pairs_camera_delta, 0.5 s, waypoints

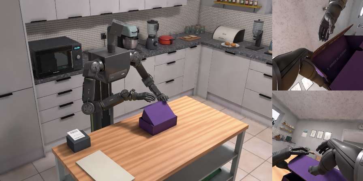R 119 68 2041, 82 50 29, 53 -47 -71, 50, tips 13 8 104, 18 71 105, 4 71 105, -10 72 102, -23 73 92. L 219 111 2077, 22 62 -75, 18 73 66, 80, tips 12 5 105, 17 -88 105, 3 -87 105, -11 -88 102, -23 -86 87. Base. Camera 1107, 1 -91 -42

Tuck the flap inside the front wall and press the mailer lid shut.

R: position x=+12 y=-4 z=+8 rotation rx=+0.5 ry=-0.5 rz=+0.1 grip=+1 thumb thumb_x=+0 thumb_y=+0 thumb_z=+0 index index_x=+0 index_y=+0 index_z=+0 middle middle_x=+0 middle_y=+0 middle_z=+0 ring ring_x=+0 ring_y=+0 ring_z=+0 little little_x=+0 little_y=+0 little_z=+0 | L: position x=+1 y=+5 z=+1 rotation rx=+0.4 ry=-0.2 rz=+0.3 grip=+1 thumb thumb_x=+7 thumb_y=+22 thumb_z=-9 index index_x=+0 index_y=+4 index_z=+1 middle middle_x=+0 middle_y=+0 middle_z=+0 ring ring_x=+0 ring_y=+0 ring_z=+0 little little_x=+0 little_y=+0 little_z=+1 | base forward=+0 left=+0 turn_left=+0.0
